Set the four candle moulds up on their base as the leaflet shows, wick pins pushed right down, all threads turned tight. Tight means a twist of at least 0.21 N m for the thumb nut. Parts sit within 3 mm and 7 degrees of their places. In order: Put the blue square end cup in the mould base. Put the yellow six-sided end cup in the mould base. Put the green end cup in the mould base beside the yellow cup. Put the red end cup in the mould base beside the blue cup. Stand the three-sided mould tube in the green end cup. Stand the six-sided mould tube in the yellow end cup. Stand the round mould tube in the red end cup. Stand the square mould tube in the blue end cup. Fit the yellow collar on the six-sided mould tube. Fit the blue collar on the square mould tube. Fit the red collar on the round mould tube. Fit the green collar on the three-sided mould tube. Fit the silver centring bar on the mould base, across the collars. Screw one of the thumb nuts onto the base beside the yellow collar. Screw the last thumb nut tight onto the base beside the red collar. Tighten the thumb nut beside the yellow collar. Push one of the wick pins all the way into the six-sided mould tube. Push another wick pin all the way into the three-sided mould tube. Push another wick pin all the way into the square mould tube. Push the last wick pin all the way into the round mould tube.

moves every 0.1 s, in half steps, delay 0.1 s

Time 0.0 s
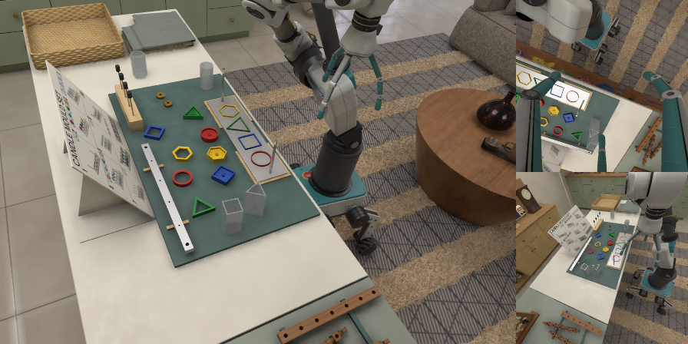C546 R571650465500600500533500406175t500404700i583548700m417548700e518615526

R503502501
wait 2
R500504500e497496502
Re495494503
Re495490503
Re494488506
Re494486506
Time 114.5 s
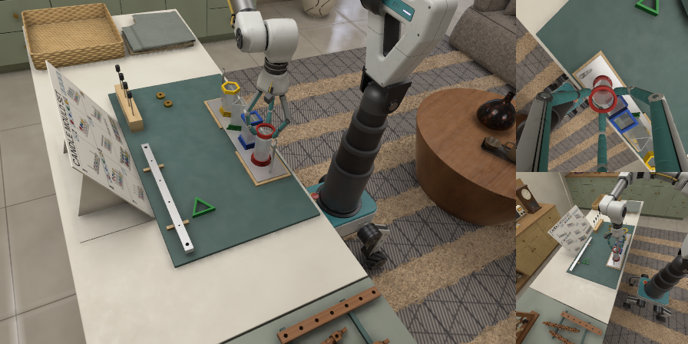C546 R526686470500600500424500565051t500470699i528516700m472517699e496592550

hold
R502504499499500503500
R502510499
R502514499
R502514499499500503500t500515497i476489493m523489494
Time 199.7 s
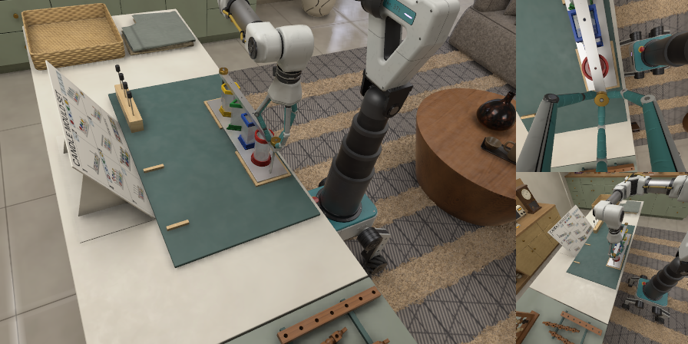C546 R533683457500600499593500464023t500481699i515509699m484508699e495613537

R502504499500604500500t500504499i494496499m504497499
Rt500499500i500501500m499500500
Rt500499500i501501500m499500500
Rt500498500i501501500m499500500
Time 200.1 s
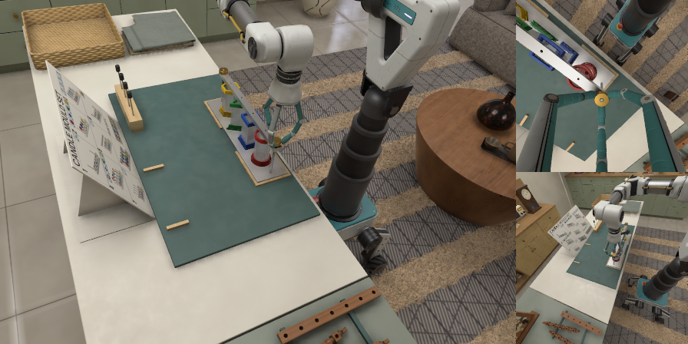C546 R533683457500600500556500417026t500480699i516509700m483509699e495614537

R502502499t500498500i502501500m498501500
Rt500495500i505503500m496502500
Ri505503500m496503500
hold
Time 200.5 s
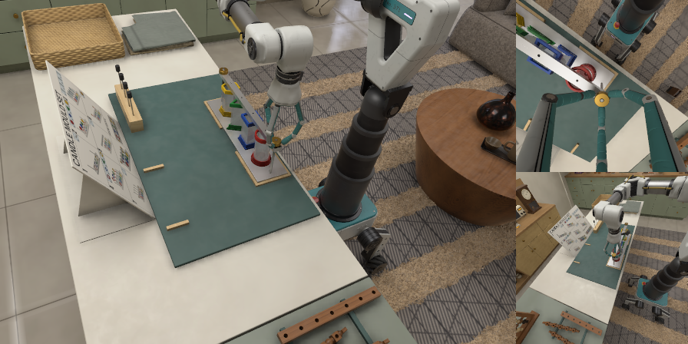C546 R532683457500600500552500415032t500477699i519511700m480510699e495614537

hold
Rm499501500
hold
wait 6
R504502499501458502500
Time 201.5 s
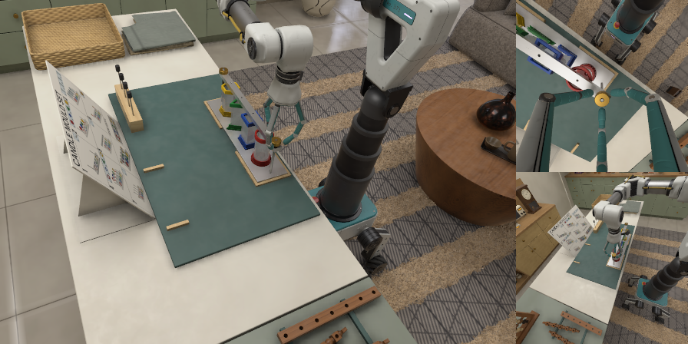C546 R532683457500600500552500415039t500474699i523513700m477513699e495614537

R504502499501414502500
R504500499500378500500
R502500499500364500500
R502500499500360500500e497484507
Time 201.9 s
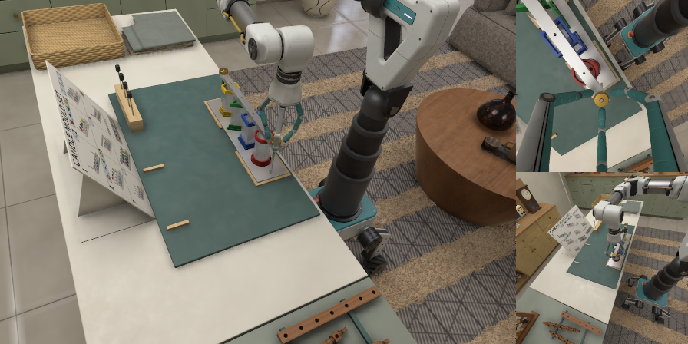C546 R533683457500600500584500445039t500474699i523513700m477513699e495614537

R502502499500358500500
R502502499500358500500
R503502501500356500500
R503500501498356501500
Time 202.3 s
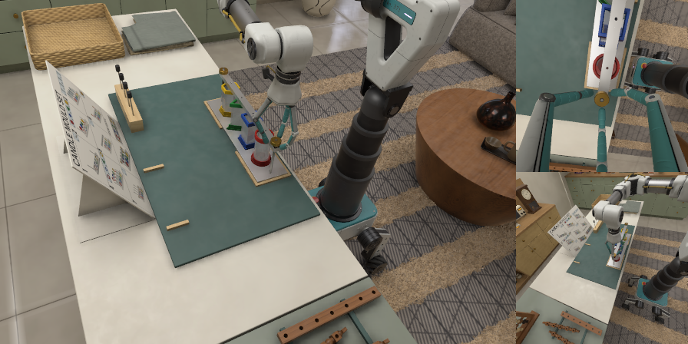C546 R532683457500600500598500520039t500474699i523513700m477513699e495612537

R503500501498356501500
R503500498498358501500
R503502498500358500500
R503502498500358500500
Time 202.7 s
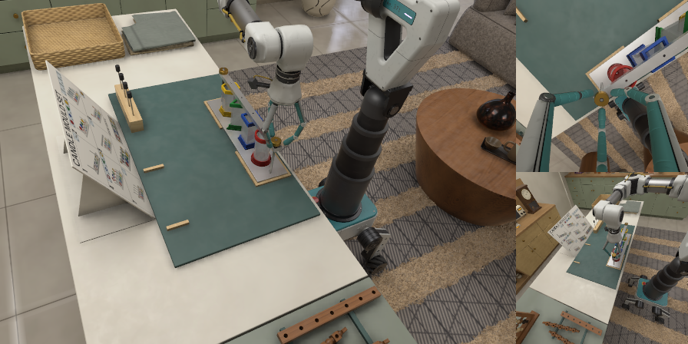C546 R532683457500600500556500583039t500474699i523513700m477513699e495611537

R502502499500356500500
R503500501498356501500e499484503
R503500501498356501500
R503500501498356501500
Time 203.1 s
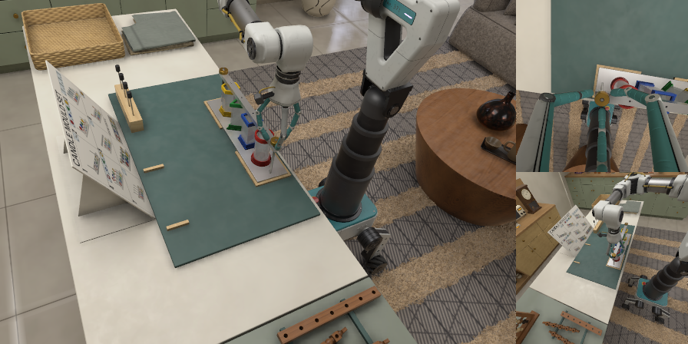C546 R533683457501600500481500598039t500474699i523513700m477513699e495611537

R502502499500356500500
R502502499501358502500
R503502498501358502500
R503500498500358500500
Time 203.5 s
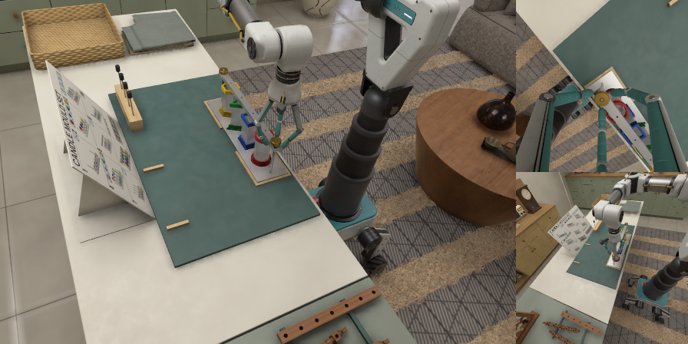C546 R532683457500600500417500556039t500474699i523513700m477513699e495610537

R503500498500356500500
R502502499500356500500
R503502501500356500500
R503502501500356500500
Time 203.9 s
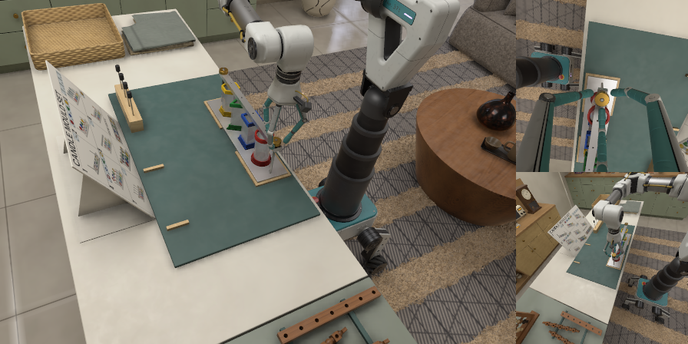C546 R532683457500600500402500481039t500474699i523513700m477513699e495609537

R503500501500358500500
R502500499500358500500e499488503
R503502498500358500500
R503502498500356500500
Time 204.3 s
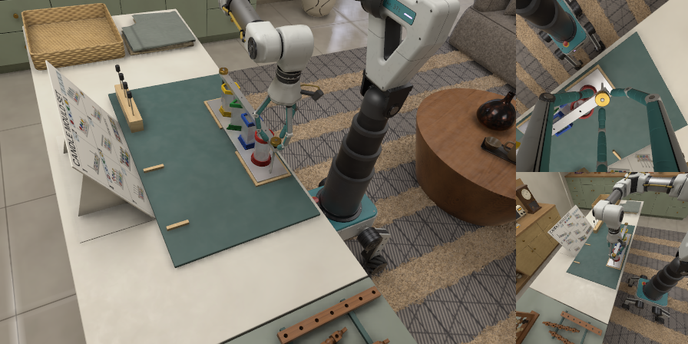C546 R532683457500600500444500417039t500474699i523513700m477513699e495609537

R504502499500364500500
R503500501500400500500
R503500501500442500500
hold
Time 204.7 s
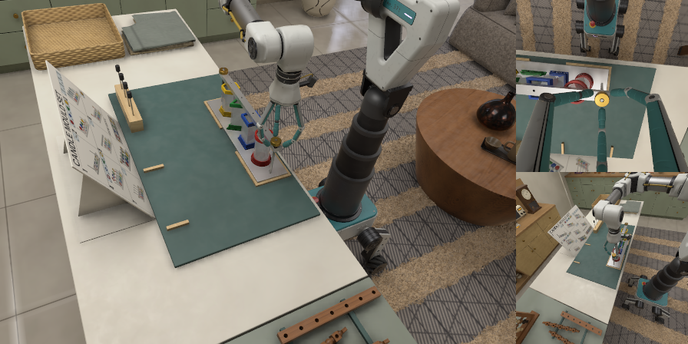C546 R533683457500600500508500400039t500474699i523513700m477513699e495608537

Rt500502500i497498500m502499500
Rt500504500i495497500m504498500
R502502499t500504500
Rt500504500i495497500m504498500
